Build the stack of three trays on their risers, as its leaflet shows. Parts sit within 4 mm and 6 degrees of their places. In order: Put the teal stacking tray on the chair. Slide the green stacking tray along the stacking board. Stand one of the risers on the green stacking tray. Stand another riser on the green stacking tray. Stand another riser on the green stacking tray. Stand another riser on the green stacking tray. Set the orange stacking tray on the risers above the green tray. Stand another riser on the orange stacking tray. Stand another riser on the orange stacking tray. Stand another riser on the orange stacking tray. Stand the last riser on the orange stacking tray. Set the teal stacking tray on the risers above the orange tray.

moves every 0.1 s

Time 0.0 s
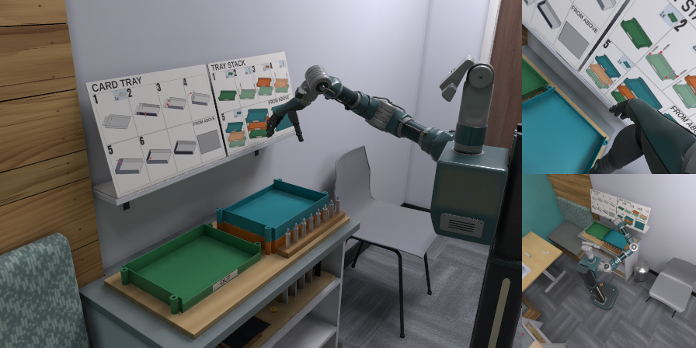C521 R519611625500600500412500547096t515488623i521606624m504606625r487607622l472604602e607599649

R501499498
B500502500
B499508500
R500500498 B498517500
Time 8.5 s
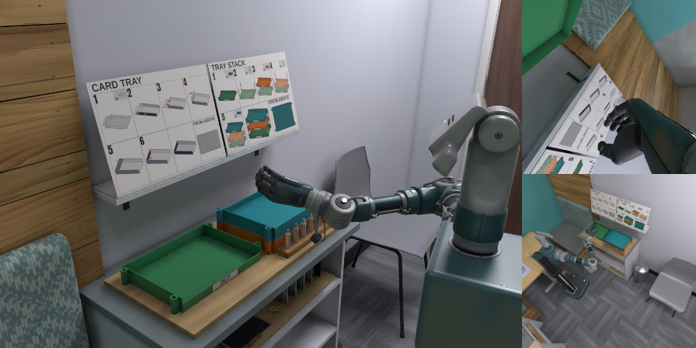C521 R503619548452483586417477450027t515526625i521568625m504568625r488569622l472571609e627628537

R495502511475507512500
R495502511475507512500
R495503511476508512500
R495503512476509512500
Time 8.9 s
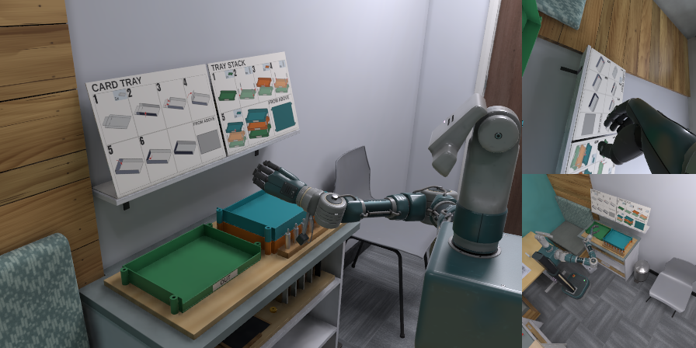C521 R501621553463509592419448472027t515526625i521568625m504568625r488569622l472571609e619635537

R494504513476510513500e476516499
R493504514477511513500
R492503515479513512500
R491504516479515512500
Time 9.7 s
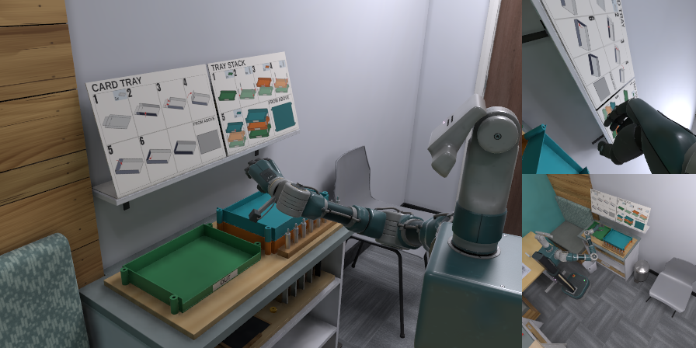C521 R495628567489555583448425542027t515526625i521568625m504568625r488569622l472571609e589651531

R489506515489524511500e452503484
R490505514490524511500
R491505513491524511500
R492505512491524512500
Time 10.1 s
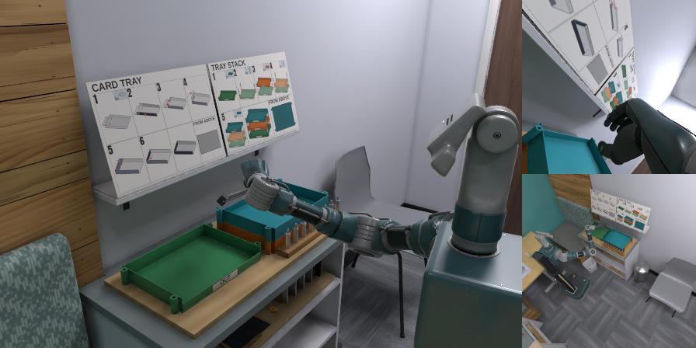C521 R491631573505566575475428565027t515526625i521568625m504568625r488569622l472571609e569651524

R493503511492525512500
R494502509492524511500
R495502506494523509500
R496502504496521507500
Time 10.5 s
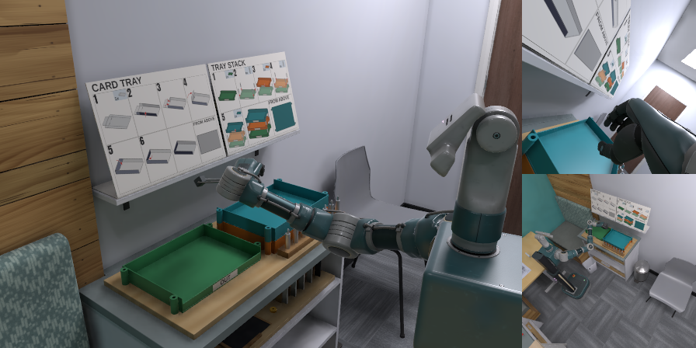C521 R488634578519577561516436575027t515526625i521568625m504568625r488569622l472571609e552645516

R497501503497518506500
R498500502498514504500
R499499501499509503500
R500499500499506502500
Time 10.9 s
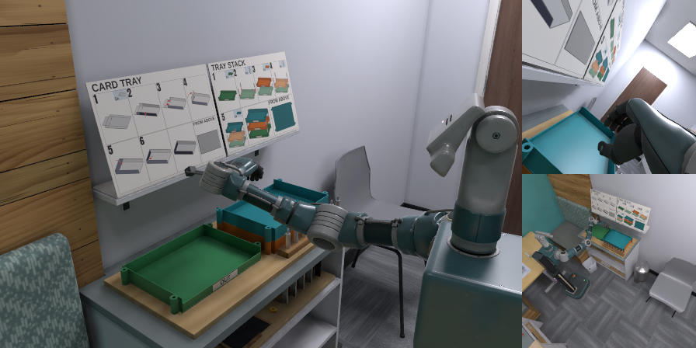C521 R487634579526580554534440572027t515526625i521568625m504568625r488569622l472571609e543636511

hold
R501499499
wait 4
R501499498
R502498498
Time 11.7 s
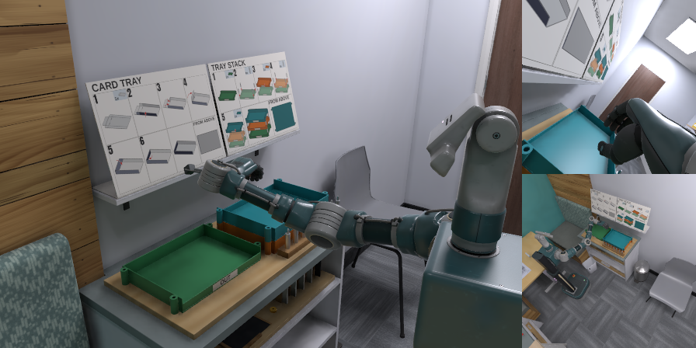C521 R487635579527581552538441571027t515526625i521568625m504568625r488569622l472571609e541635510

hold
hold
hold
R501501498
R501506498e499504500
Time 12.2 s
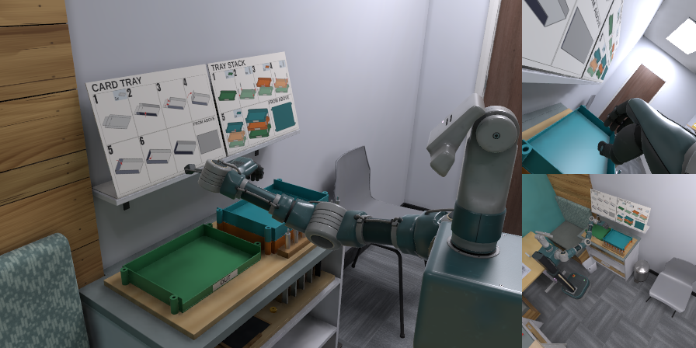C521 R488634579527581552538441571027t515526625i521568625m504568625r488569622l472571609e542635511

R501514498e499511500
R500521499e499517500
R500523499e499520499
R501520499e499520499
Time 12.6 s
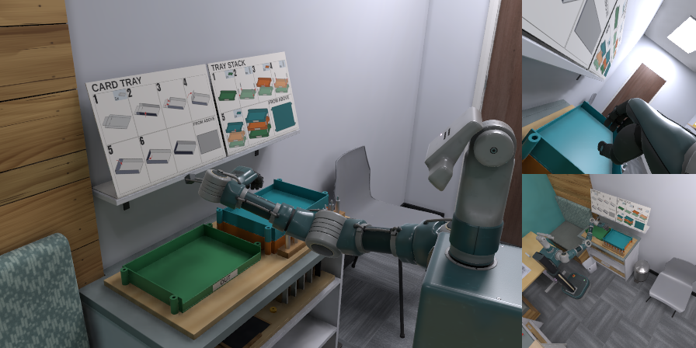C521 R487643579527581552538441571027t515526625i521568625m504568625r488569622l472571609e542642511

R501518498e499519499
R501518498e499519499
R501515498e498517500
R501507499e498510500
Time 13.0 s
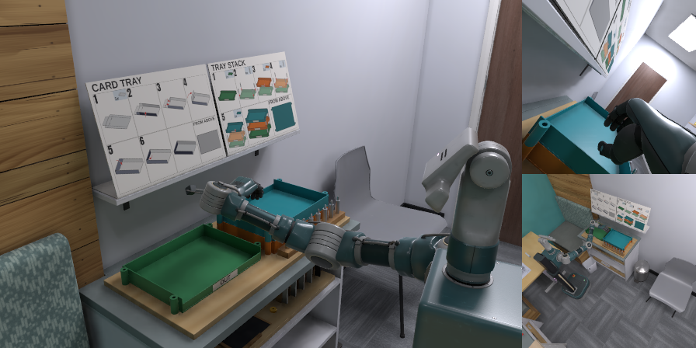C521 R487651579527581552538441572027t515526625i521568625m504568625r488569622l472571609e542651511

R501501499
hold
hold
hold
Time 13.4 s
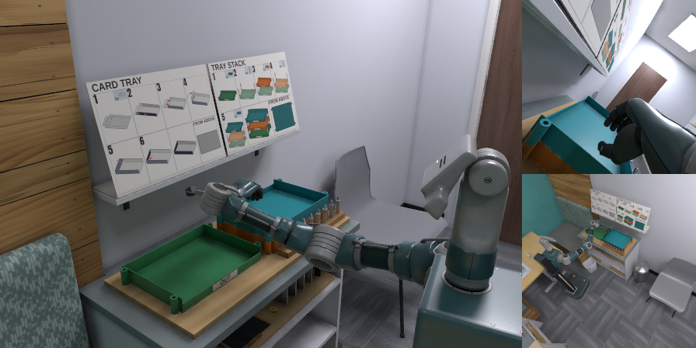C521 R488651579527581552538441571027t515526625i521568625m504568625r488569622l472571609e542651511

R498502497t500504500i500498500m500498500r500497500l500498500
R496504495t500505500i500495500m500496500r500495500l500495500
R496507495m500496500r500495500l500495500
R498509496t500503499i500499500m500499500l500496500
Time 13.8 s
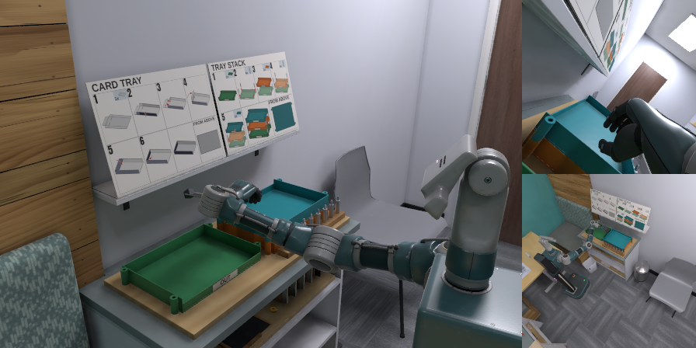C521 R486653578527581552538441571019t516530625i521564625m504565625r488565622l472567609e541652510

R500512498t500510497i500496499m500498499
R500514499t500502499i500499500m500500501
R500517499t500505499i500496499m500499500
R501519498t500507498i500496499m500498499
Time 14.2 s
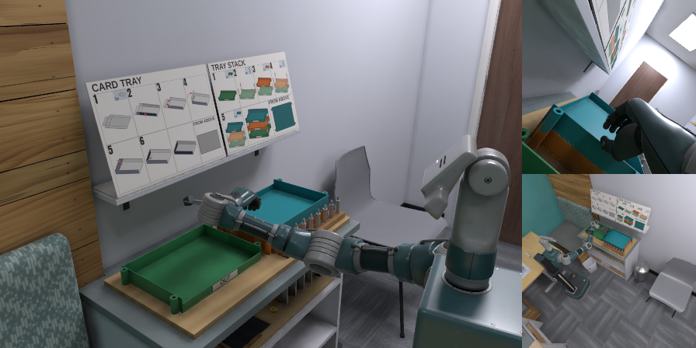C521 R486659578527581552538441571013t516535623i521562625m504564625r488564622l472565609e541654509

R503521500t499495501i500501500m500499500
R504521503i500502501
R504518503
R504513502t500495501
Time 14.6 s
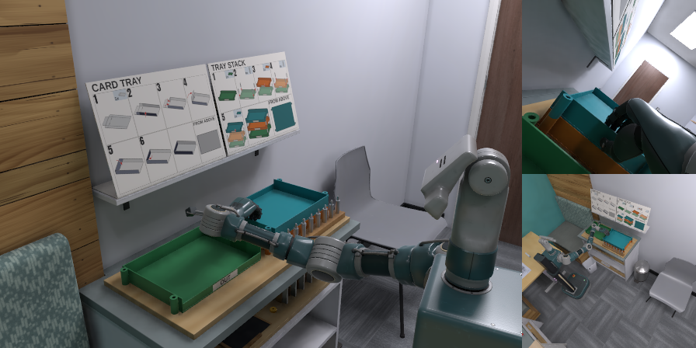C521 R487668579527581552538441571016t515531624i521563625m504563625r488564622l472565609e543659509

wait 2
Rt500499501
hold
Rt500503500i500497500m500497500r500497500l500497500
Rt500507500i500495500m500495500r500495500l500495500
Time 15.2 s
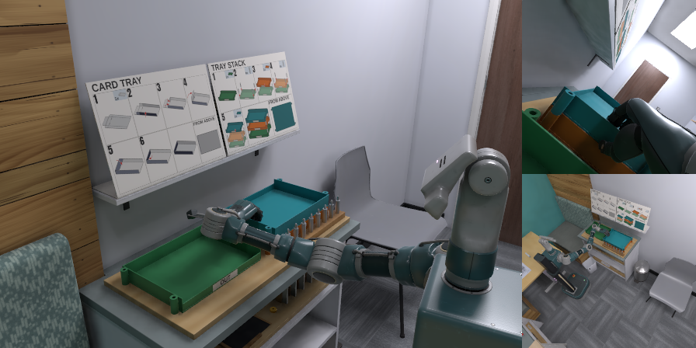C521 R487669579527581552538441572018t515529625i521562625m504563625r488563622l472565609e543660509

Rt500503499i500495500m500495500r500495500l500495500
R501500499i500495500m500495500r500495500l500495500
Ri500495500m500495500r500495500l500495500
Ri500500499m500495500r500495500l501495500
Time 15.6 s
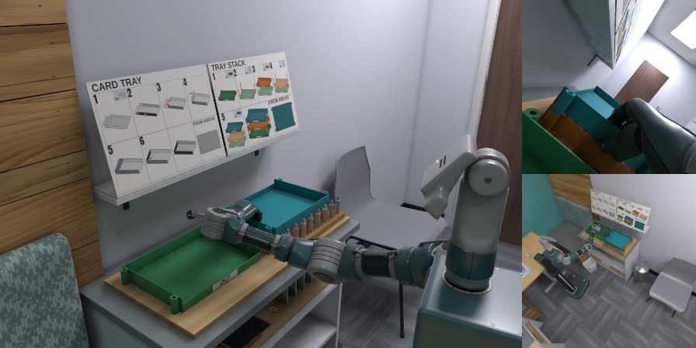C521 R487669580527581552538441571010t515531624i521557626m504556626r488557622l472558609e543660509

R500499498500499500500i500500499m500495500r500494500l501495500
Rt501506499i500495499m500499499r500495500l500495500
Rt502515496i499490498m500498498
Rt503523492i499486495m500497497l500498500
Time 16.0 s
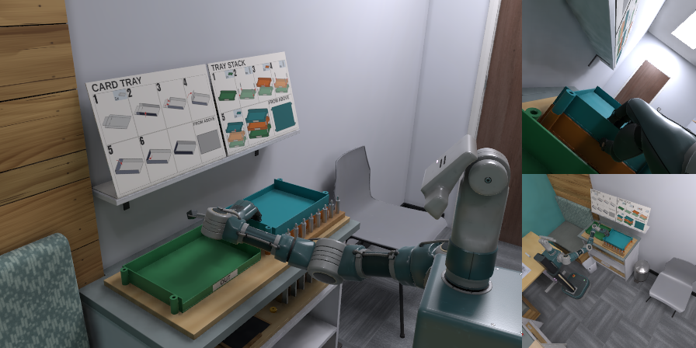C521 R487669579526581552537441572007t515533624i521557626m504552624r488551622l472552609e544660509

Rt502523491i499485494
R501497498t502523491i499485494m500496498r500498500l501498500
R501495498502500499500m500497499l501498499
R501490499503500498500
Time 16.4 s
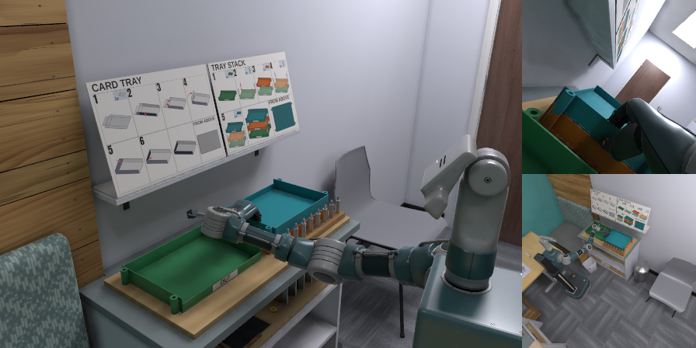C521 R487669579526581552538442572003t515534624i521554625m504549623r488549622l472551610e543660509

R501485498504500498500t502523491l501498499
R501478498
R501472498503499498500
R501466498m501499500l501499500
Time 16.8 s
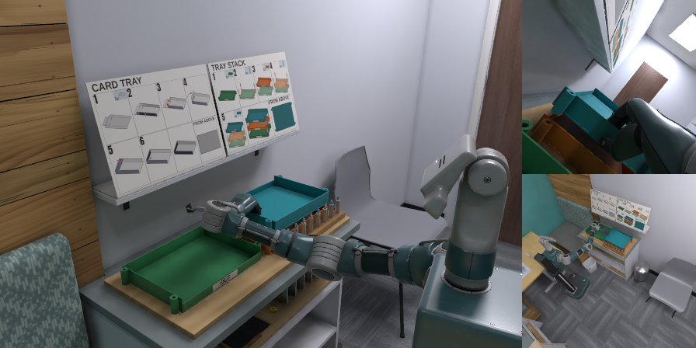C521 R487662579527580554537440571004t516533624i521555625m504549623r488548622l472551609e543657510

R501467498503500498500
R501474498503500498500
R500483498503500498500
R501490498t501524491l501497499
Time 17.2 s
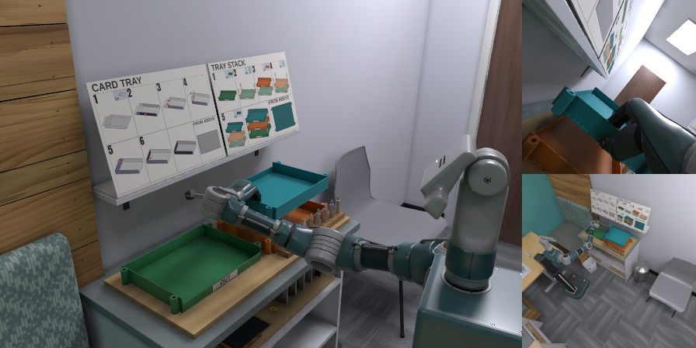C521 R487652579527579555536439571004t516533624i521555625m505549624r488548622l472552610e542653511

hold
R501498498
hold
R501498498
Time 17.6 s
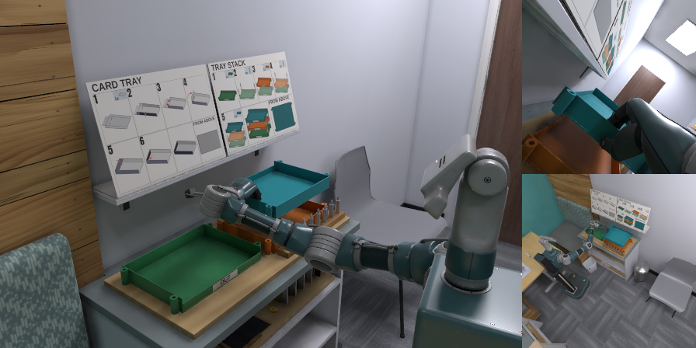C521 R487651579527579555536438570004t516533624i521555625m505549624r488548622l472551609e542652511

R505493497503498498500
R511489497503496498500
R519490497502493498500
R526495496501491499500e533522521
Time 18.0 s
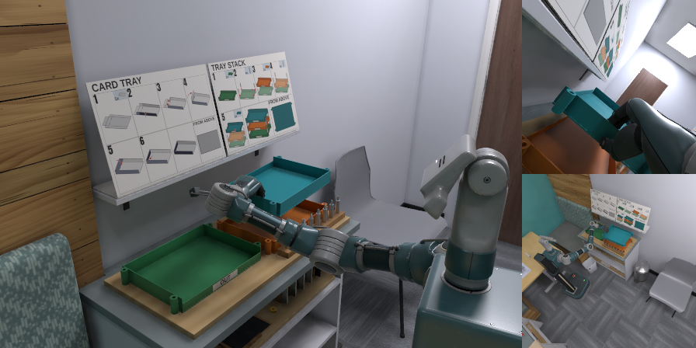C521 R491648579525578557531438572003t516533624i521555625m505549624r488548622l472551609e547656514

R536498495502487499500e547528526
R543497494502484499500
R549496493502481498500t500524491m500499499l502498499
R551496492502480498500
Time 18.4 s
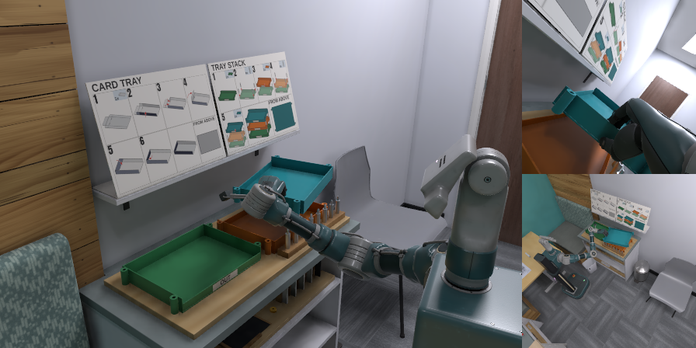C521 R505648578514578561518438576004t516533624i521555625m505549624r488548622l472551609e570668525

R552497492502480499500
R551496492502481499500e576508514
R549495492502481499500e579500510
R545494490502480499500e580494505
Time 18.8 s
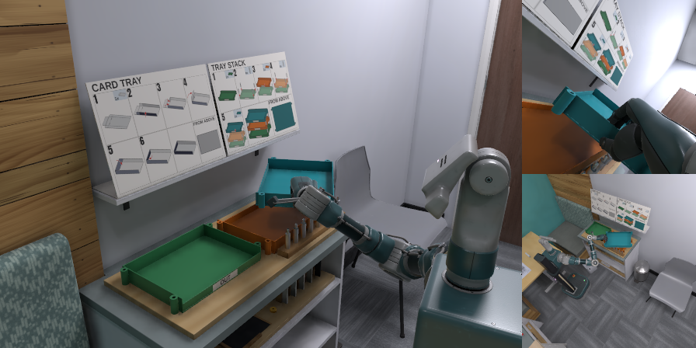C521 R528648575494578562492438578004t516533624i521555625m505549623r488548622l472551609e601672530

R540493488502480499500e577491498
R535492487502481499500e569493491
R530491486502481500500e557502483
R527490484502481500500e543515477
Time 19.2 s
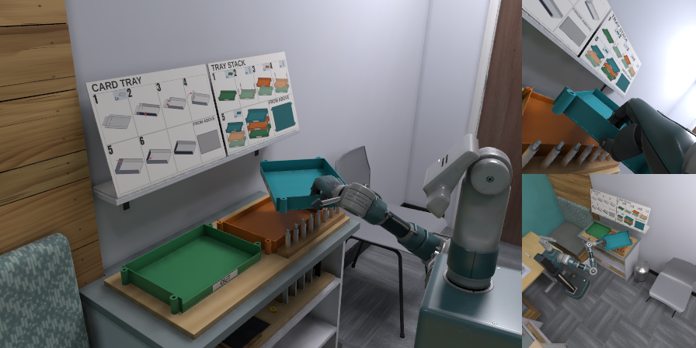C521 R542646570478579557470439573004t516533624i521555625m505549623r488548622l472551609e629670527

R524488483503481500500e530522474
R521487483503481500500e521522475
R516486481503481501500e515518479
R511486479502481501500t499523491e511514484
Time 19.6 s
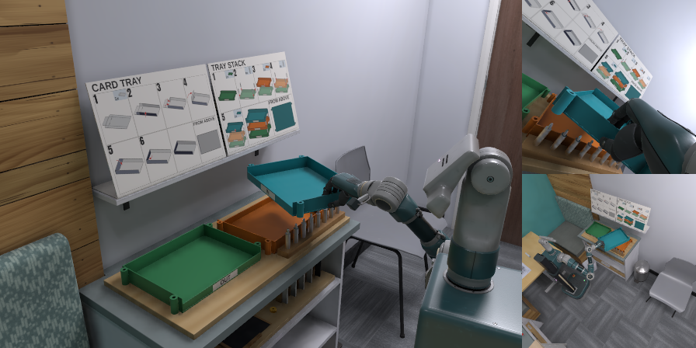C521 R550642562463579549450438561004t516533624i521555625m505549623r488548622l472551609e638677518

R506485477502480501500e507508490
R502484476502480501500e504505494
R498483474502480501500e501501499
R495482473501480501500e500498503
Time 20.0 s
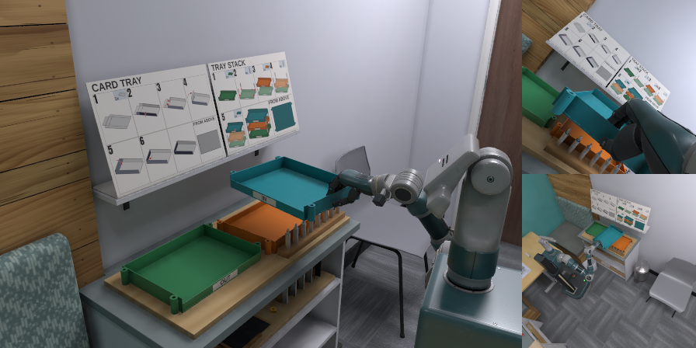C521 R550636552451579537435438544004t515533624i521555625m505549623r488548622l472551609e640677517

R493483472501480501500e499496505
R491483472501480501500
R489484471501480501500
R488486470501480502500
